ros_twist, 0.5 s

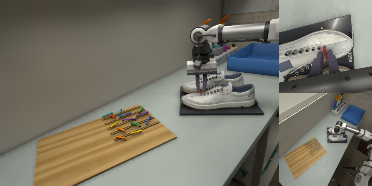R 619 -336 886, 0 0 -100, 83 56 0, 13. Base. Camera 261 297 1212, 71 -58 -40, -67 -72 -14

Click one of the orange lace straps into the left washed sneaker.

twist: {linear: {x: 0.022, y: 0.084, z: 0.089}, angular: {x: 0.00, y: 0.00, z: 0.14}}
gripper: {position: 0.019}
cmd_vel: {linear: {x: 0.000, y: 0.000}, angular: {z: 0.000}}
